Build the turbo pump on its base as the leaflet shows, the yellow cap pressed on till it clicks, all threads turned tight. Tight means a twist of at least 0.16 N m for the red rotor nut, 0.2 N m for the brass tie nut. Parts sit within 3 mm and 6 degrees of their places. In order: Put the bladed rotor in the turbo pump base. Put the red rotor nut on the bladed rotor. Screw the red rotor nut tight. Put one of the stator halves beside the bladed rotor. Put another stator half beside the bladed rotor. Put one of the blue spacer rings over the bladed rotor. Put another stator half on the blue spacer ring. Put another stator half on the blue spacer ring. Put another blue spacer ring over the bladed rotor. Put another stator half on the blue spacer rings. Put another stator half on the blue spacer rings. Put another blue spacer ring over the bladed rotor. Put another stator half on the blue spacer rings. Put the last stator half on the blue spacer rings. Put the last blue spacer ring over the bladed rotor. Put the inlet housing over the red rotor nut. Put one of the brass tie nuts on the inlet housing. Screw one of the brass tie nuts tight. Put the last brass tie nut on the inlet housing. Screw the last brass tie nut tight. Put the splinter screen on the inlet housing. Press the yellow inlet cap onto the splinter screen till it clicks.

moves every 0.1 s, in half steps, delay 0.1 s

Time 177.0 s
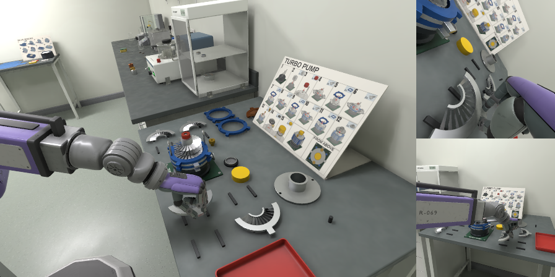C533 R481617343520594471595489529000t513538620i516562622m507533570r492529565l483531557e422566349

R499500498
hold
hold
R499508498498494504500
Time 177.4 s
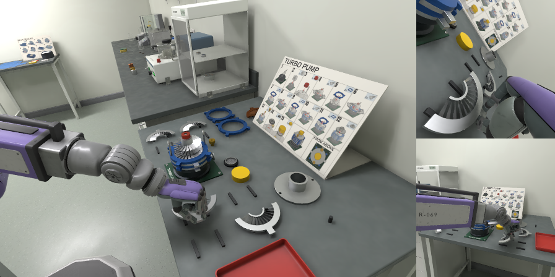C533 R481618342520594471595489528000t516538620i516562622m507533570r492529565l483531557e421567348

R500520497497488507500
R502530496497486507500
R500532497498490504500
R497526507498496504500
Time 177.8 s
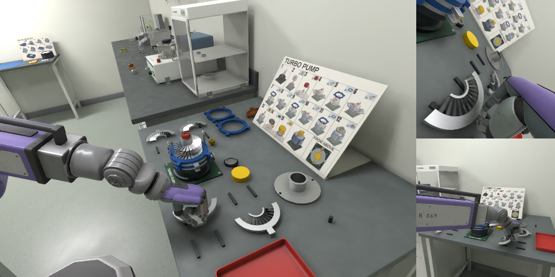C533 R481622341518594471594492534000t517538620i516561622m507533570r492529565l483531557e423570347

R493518515
R493508515500500500500
hold
hold
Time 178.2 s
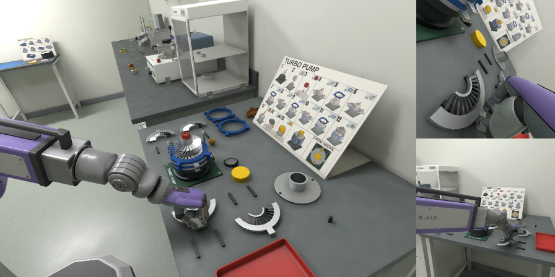C533 R480626343518594470593494536000t517538620i516562622m507533570r492529565l483531557e423573348

hold
Rt503519491i504478492r500500499l500500501
Rt499500500i500501500r500500499l500500499
Rt500499500r499500500l501500500
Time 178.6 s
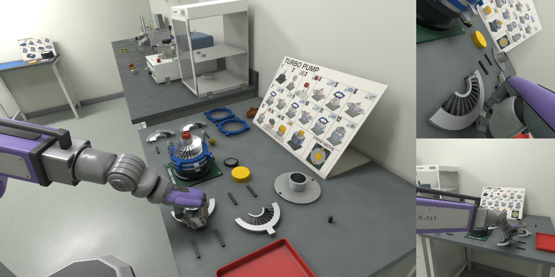C533 R480626343518594470593494536000t517537620i516562622m507533570r492529565l483531557e423573348

Ri499500500r499500500l501500500
Rt500499500i499499500r500501500
Ri499500500r501500500
Rt501495500i500504500m500500501l500500501
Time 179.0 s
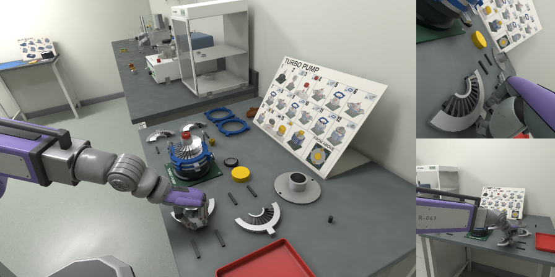C533 R480626343518594470593494536000t516535621i516565623m507533570r492529565l483531556e423573348

Rt500490500i500507500m500502505r500500505l500500506
Rt499491501i500507500m500502510r499499506l500499507
Ri500503500m500500510r499502509l499501507
Rt499497502m499502509l499500504
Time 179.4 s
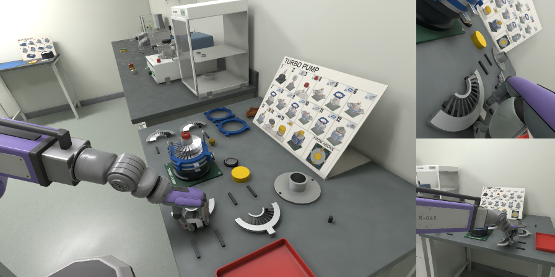C533 R480626343518594470593494536010t516527621i515571623m507534577r492528571l483530562e423573348

Rt499497501i499499500m499502504r500502505l500500503
Ri499498500m500501503r500501503l500501506
Rt499497501m500501503l500502506
Rt500498501r500501501
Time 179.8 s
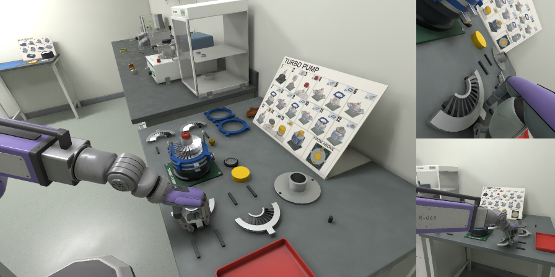C533 R480626343518594470593494536012t515526622i515570623m506535584r492531577l482531568e423572348

Rm500501502
hold
R500496500m500500501
R500476500
R500454500500500503500t501500500
R500456500497498507500t500501500
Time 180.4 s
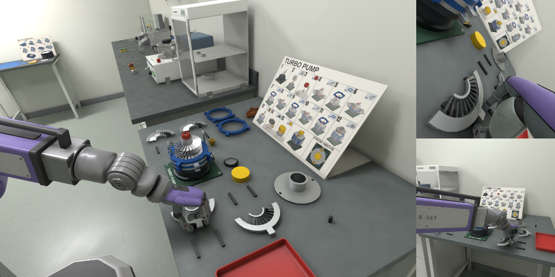C533 R480624343518594470593494536013t515524623i515569623m506536587r492532578l482532570e423571348

R501470502495498511500
hold
hold
hold
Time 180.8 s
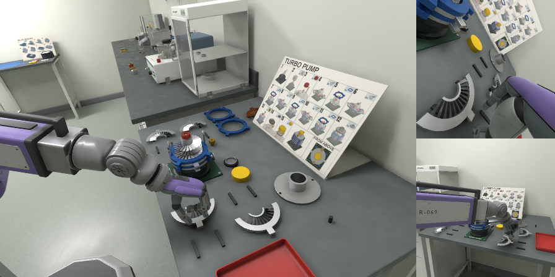C533 R480618343513594468593499537012t515525622i515569623m506536587r492532578l482532570e425565349

hold
R498498501
hold
R497498502
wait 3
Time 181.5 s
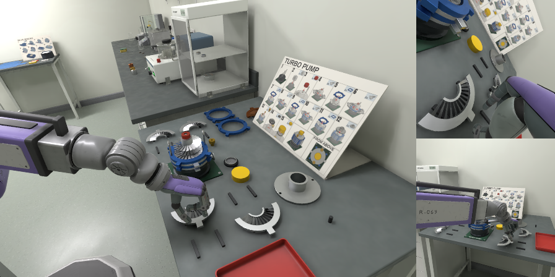C533 R480618344513594468593499537012t515525622i515569623m506536587r492532578l482532570e424565349

R502514499500506500500
R502528496500510503500t500503500i500497500
R500538497500508503500t501505499i501495500
R499538498500504500500t501515495i502485497m500499497r500499497l501499498
R500526500t500503499i500497500m500501500r499500500l500500501
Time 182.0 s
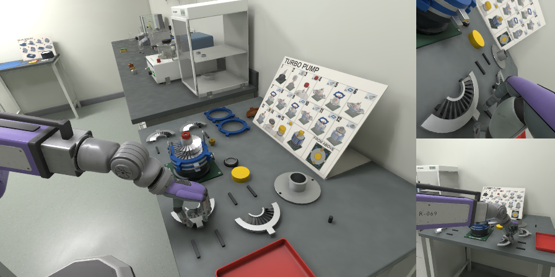C533 R480622343510594468595501533009t515528622i515567623m506536587r492532578l482532570e426568350

R500510500t500498501i500503501m500500501l500500501
Rt500497501r500500501
Rt501512497i502489498m500499498r500499498l501500499
Rt503527489i504472491m500498496r500499496l501499497
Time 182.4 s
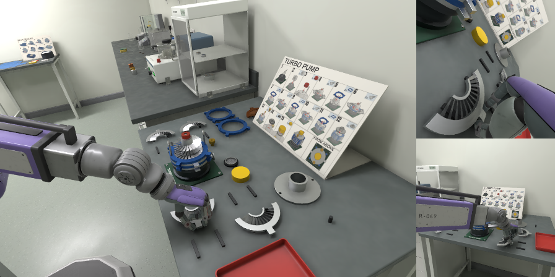C533 R480626343511594468595500532005t515531622i516565623m506536587r491532578l482532570e426571350

Rt500499501i500501500m500501500r500500499l500500501
Rt501512496i500486496m500501500r500500499l500500501
Rt504528486i502470487m500499497r500499496l501500498
Rt507540475i508458476
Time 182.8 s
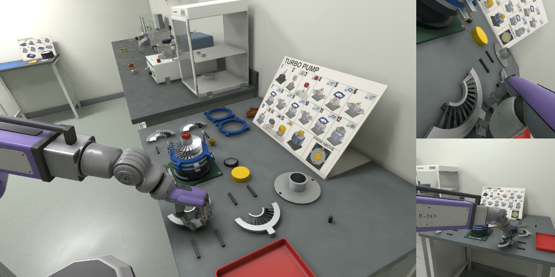C533 R480626343511594468595500532000t515534621i517561622m506536585r491531577l482532569e426571350

Ri509460477m500498496l502500496
Rt508541474i509458475m500499496r500499496l502500496
Rm500499496r500499496l502500496
Rm500499496r500499496l501500496
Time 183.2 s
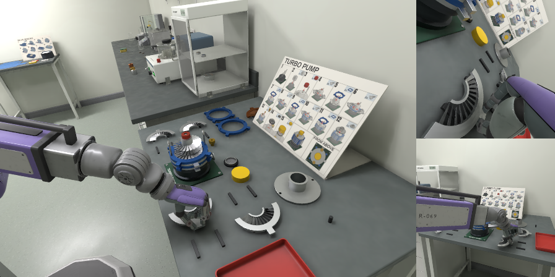C533 R480626343511594468595500532000t515535621i516559622m506534579r492530572l483531564e426571350

Rm500499496r500499496l501500496
Rm501499496r500499496l500500496
Rm501499496r500499496
Rt508541473m500499496r500500496l500500498
R499500498
Rm500500497r500500497
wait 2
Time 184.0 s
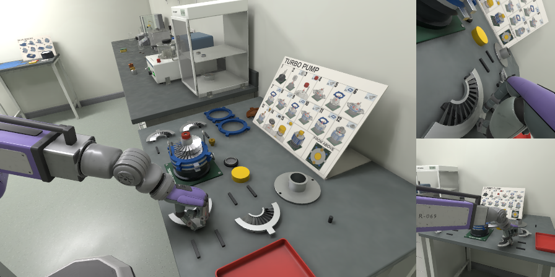C533 R480626343511594468595500532000t515535621i516559622m507532571r492528565l483531557e426571350

R500474500
R500450500
R500430500
R500426503
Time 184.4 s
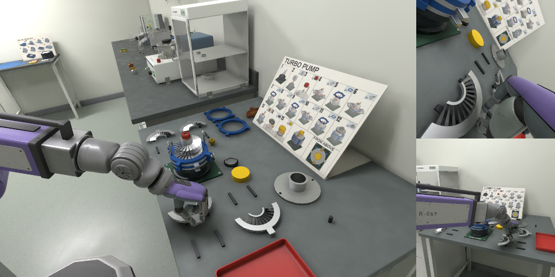C533 R480620343511594468595500532000t514535621i516559622m507532570r492528564l483531556e425568350

R502424513
R504424527500498500500
R507432549
R508442570500496500500
